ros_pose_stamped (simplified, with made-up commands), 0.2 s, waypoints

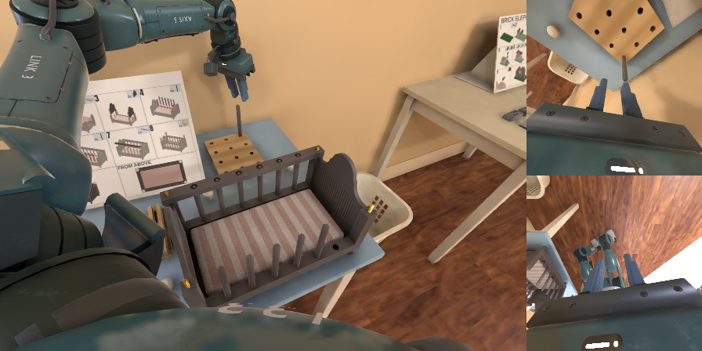R 409 -327 300, -24 6 -97, -25 -97 0, 35. L 582 482 187, 24 0 -97, 2 100 0, 26. Base. Head 36 45. Camera 95 48 512, 57 42 -71, 59 -81 0
right_pose: {position: {x: 0.4088, y: -0.3272, z: 0.2996}, orientation: {x: -0.984, y: 0.125, z: 0.125, w: 0.017}}
right_gripper: {position: 0.0347}
left_pose: {position: {x: 0.5816, y: 0.4824, z: 0.1869}, orientation: {x: 0.008, y: 0.993, z: 0.000, w: 0.120}}
left_gripper: {position: 0.0258}
base: {forward: 0.0000, left: 0.0000, turn_left: 0.000}
head: {pan: 0.627, tilt: 0.785}

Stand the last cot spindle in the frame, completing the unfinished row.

right_pose: {position: {x: 0.4087, y: -0.3272, z: 0.2996}, orientation: {x: -0.984, y: 0.125, z: 0.125, w: 0.017}}
left_pose: {position: {x: 0.5976, y: 0.5047, z: 0.1696}, orientation: {x: -0.001, y: 0.992, z: 0.000, w: 0.130}}
base: {forward: 0.0001, left: 0.0000, turn_left: 0.000}
